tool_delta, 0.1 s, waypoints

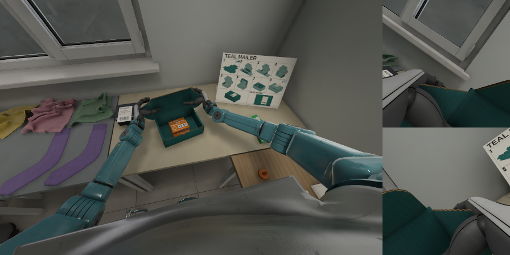R -17 486 537, -94 21 27, 26 -5 96, 80, tips 15 -1 124, 21 94 125, 4 94 125. L -199 485 479, 64 21 74, 74 5 -67, 80, tips 15 1 125, 21 -94 126, 4 -95 125. Base. Head -13 56. Camera 644, 0 83 56, 100 0 0

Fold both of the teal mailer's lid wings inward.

R503495498480498505499m500499500 L503505498524499494499t500499500i500500500m500500500 B500500500 E497500
